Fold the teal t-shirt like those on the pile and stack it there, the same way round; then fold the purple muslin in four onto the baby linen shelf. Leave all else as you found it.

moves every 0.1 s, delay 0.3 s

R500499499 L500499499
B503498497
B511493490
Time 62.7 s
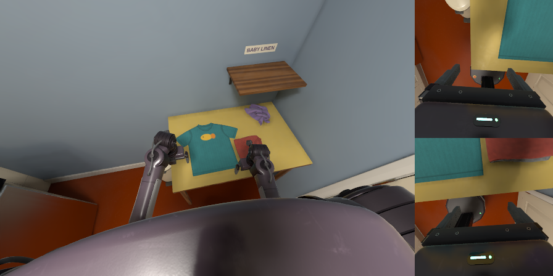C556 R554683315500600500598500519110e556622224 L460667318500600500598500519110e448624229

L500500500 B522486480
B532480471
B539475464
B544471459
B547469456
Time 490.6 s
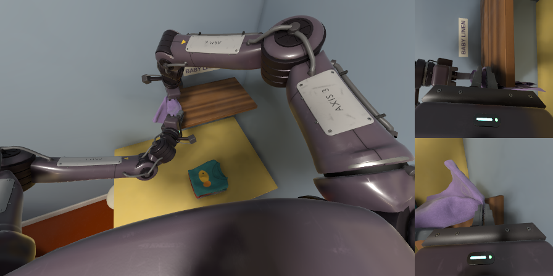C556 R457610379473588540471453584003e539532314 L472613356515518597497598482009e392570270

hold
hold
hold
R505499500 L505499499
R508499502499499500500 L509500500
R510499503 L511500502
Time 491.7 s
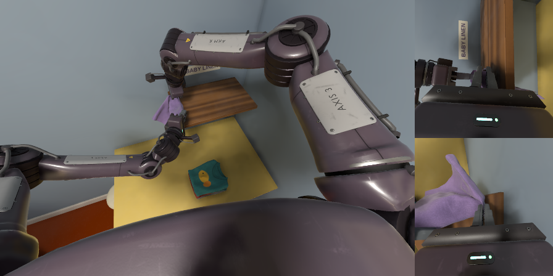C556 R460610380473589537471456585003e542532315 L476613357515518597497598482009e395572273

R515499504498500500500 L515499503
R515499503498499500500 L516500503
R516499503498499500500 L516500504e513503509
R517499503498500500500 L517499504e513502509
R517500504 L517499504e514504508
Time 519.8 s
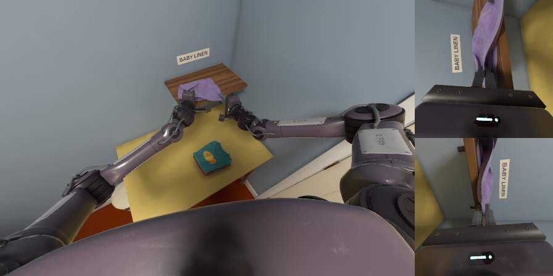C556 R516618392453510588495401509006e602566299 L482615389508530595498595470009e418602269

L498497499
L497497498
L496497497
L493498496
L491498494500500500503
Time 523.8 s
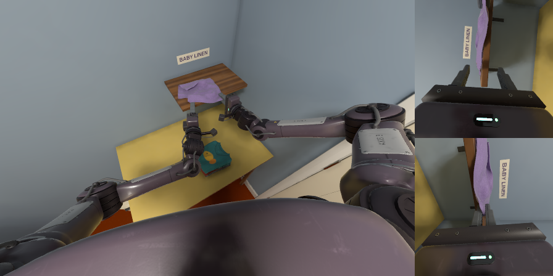C556 R516618392453510588495401509006e602566300 L483620371493503600501600497064e424608263

L498499514500500501500
L497499516
L497499516500501500497
L497500517
L496501518500500500496e508493511
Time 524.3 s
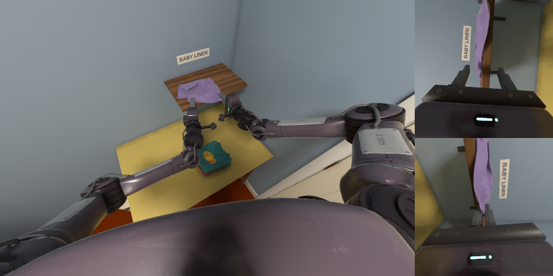C556 R516618392453510588495401509006e602566299 L482620379493503600500600497064e426607266

L497502516
L498502512500500500494
L498501506
L498501501500500500494
hold
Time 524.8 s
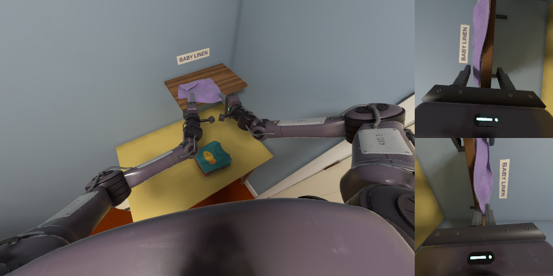C556 R516618392453510588495401509006e602566299 L481622389493503600500600497054e430604270

R499498498 L499500498500500500495
L499501498
L499501499
hold
hold
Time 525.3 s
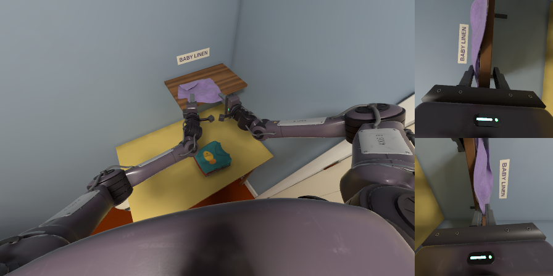C556 R516618392453510588495401509006e602566299 L481623390493503600500600497043e430605271

L499499498500500500497
hold
L499500498
hold
hold
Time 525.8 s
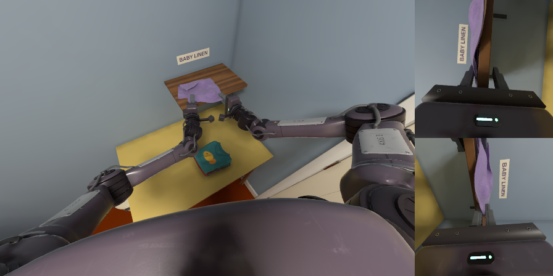C556 R516618392453510588495401509006e602566299 L481623390493503600500600497040e430604271

hold
L499500498
hold
L499501498
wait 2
L499500499
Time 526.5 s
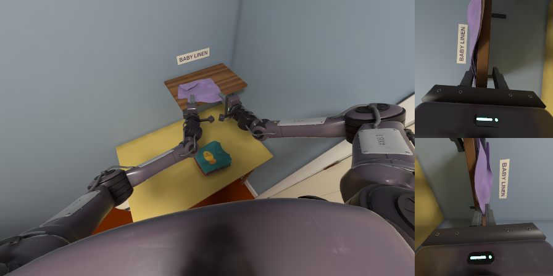C556 R516618392453510588495401509006e602566299 L481623390493503600500600497040e430605271

hold
L499500498
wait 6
L500501496
L501501494
L502501492
L502501491
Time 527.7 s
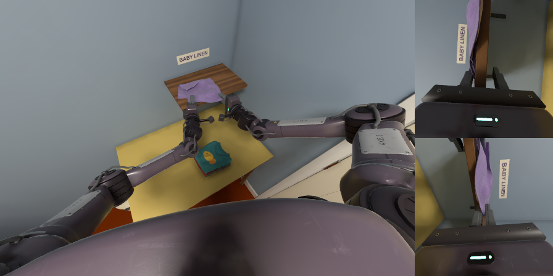C556 R516618392453510588495401509006e602566299 L481624390493503600500600497041e431605271

L503501491
L503501490
L504501489
L503502489
L503502489
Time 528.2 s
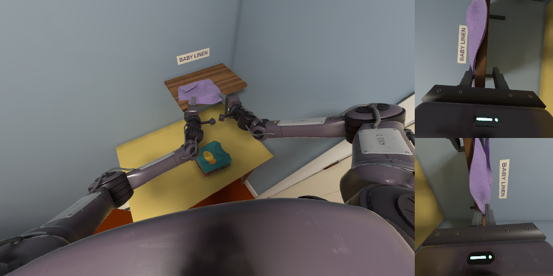C556 R516618392453510588495401509006e602566299 L483624386493503600500600497041e430606269

L503501489
L504501489
L504502490
L503502490
L502502491
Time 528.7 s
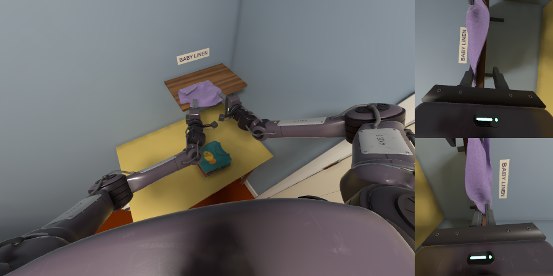C556 R516618392453510588495401509006e602566300 L485624382493503600500600497041e430607268

L502502492
L502501493
L501501494
hold
hold
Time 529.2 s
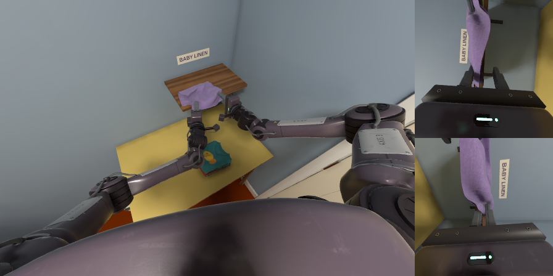C556 R516618392453510588495401509006e602566300 L487624379493503600500600497042e431608267

hold
L497500497
L497498496499500499497
L498496494
L500494493499500500493
L502493493500500500500
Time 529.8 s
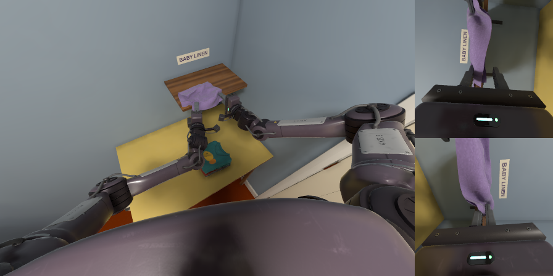C556 R516618392453510588495401509006e601566300 L487624377493503600500600497041e430608266

L502494493500500500494
L502494494
L501493496500500500492
L500494497
L499495498501500500493
